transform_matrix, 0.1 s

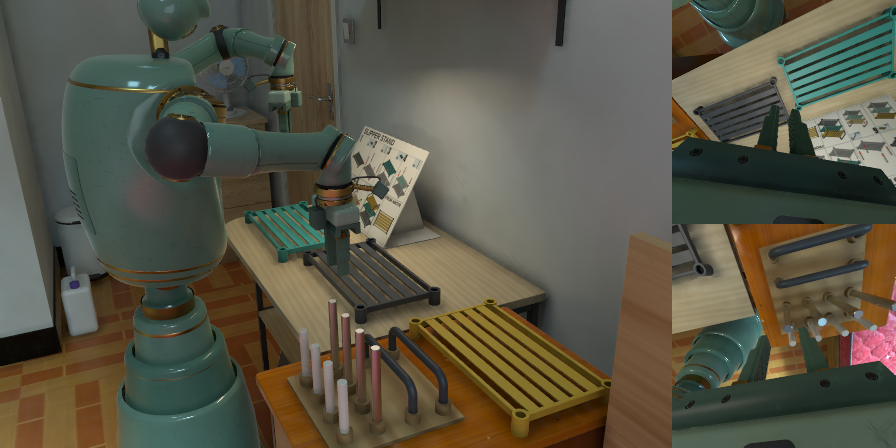R 230 -468 238, 0 -1 -100, -7 -100 1, 38. L 380 103 350, 0 -1 -100, 64 77 -1, 14. Base. Camera -236 -1413 714, 41 84 -35, 89 -46 -5
right matrix: 0.998 -0.068 -0.003 0.230 -0.068 -0.998 -0.006 -0.468 -0.002 0.006 -1.000 0.238; gripper: 0.038
left matrix: -0.771 0.637 -0.001 0.380 0.637 0.771 -0.010 0.103 -0.005 -0.008 -1.000 0.350; gripper: 0.014
base: 0.000 0.000 0.000

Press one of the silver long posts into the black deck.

right matrix: 0.997 -0.077 -0.003 0.215 -0.077 -0.997 -0.006 -0.472 -0.003 0.006 -1.000 0.215
left matrix: -0.655 0.755 -0.001 0.381 0.755 0.655 0.003 0.131 0.003 0.001 -1.000 0.322
